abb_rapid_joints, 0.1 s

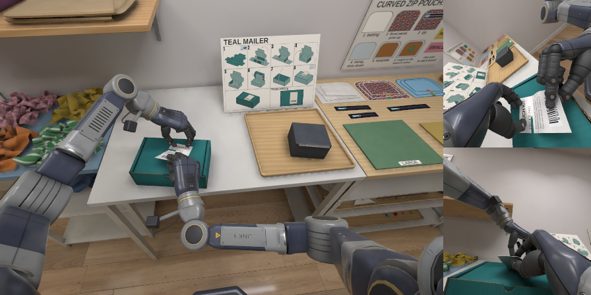R joints 14 32 -96 86 -73 -71 131, 504 100 929, 82 45 -35, 51 -31 80, 0, tips 15 41 124, 17 51 125, 6 45 63, -10 42 57, -22 42 52. L joints 21 68 -58 52 90 -83 -67, 582 71 911, 0 -6 -100, 1 100 -6, 28, tips 15 -25 124, 23 -68 126, 6 -68 126, -10 -40 66, -21 -39 60. Torso joints 553. Base. Head -7 49. Camera 109 -9 1411, 66 -8 -75, -12 -99 0
T_ROB_R: MoveAbsJ [13.7,32.3,-95.7,86.0,-72.5,-70.7,130.9], vmax, fine, tool0;
T_ROB_R: g_MoveTo 0.0;
T_ROB_R: Set_thumb [14.7,40.7,124.1];
T_ROB_R: Set_index [16.6,50.9,125.3];
T_ROB_R: Set_middle [6.4,45.0,62.8];
T_ROB_R: Set_ring [-10.3,41.7,56.6];
T_ROB_R: Set_little [-21.9,41.6,51.6];
T_ROB_L: MoveAbsJ [20.7,68.1,-58.2,52.5,90.2,-83.3,-67.3], vmax, fine, tool0;
T_ROB_L: g_MoveTo 28.2;
T_ROB_L: Set_thumb [15.1,-25.1,124.2];
T_ROB_L: Set_index [23.4,-68.1,125.7];
T_ROB_L: Set_middle [6.1,-68.4,125.7];
T_ROB_L: Set_ring [-9.9,-40.0,66.0];
T_ROB_L: Set_little [-21.3,-38.8,59.7];
Set_torso [552.6];
Set_base [0.0,0.0,0.0];
Set_head [-6.9,48.6];

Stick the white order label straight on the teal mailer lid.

T_ROB_R: MoveAbsJ [13.6,32.3,-95.7,86.0,-72.5,-70.7,130.8], vmax, fine, tool0;
T_ROB_R: Set_thumb [16.1,54.0,119.5];
T_ROB_R: Set_index [18.6,37.8,119.9];
T_ROB_R: Set_middle [6.4,45.0,62.6];
T_ROB_R: Set_ring [-10.5,42.0,56.5];
T_ROB_R: Set_little [-21.5,41.6,51.4];
T_ROB_L: MoveAbsJ [20.6,67.4,-58.1,51.6,90.3,-82.8,-68.7], vmax, fine, tool0;
T_ROB_L: g_MoveTo 32.6;
T_ROB_L: Set_thumb [10.8,-20.2,125.0];
T_ROB_L: Set_index [23.3,-68.2,125.7];
T_ROB_L: Set_middle [6.0,-68.5,125.7];
T_ROB_L: Set_ring [-10.2,-40.2,65.8];
T_ROB_L: Set_little [-20.6,-38.9,59.8];
Set_head [-6.7,48.6];
